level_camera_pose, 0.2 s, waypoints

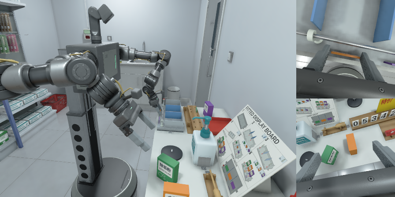R 6 316 453, 69 72 -12, -17 0 -99, 110. L 102 584 1160, 45 89 -6, -12 0 -99, 65. Base. Camera 607, 0 38 93, 100 -1 0
R501579363569572488483500401110 L525646540545589494488500401065 B500500500

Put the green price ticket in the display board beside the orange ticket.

R502579363 L524641540
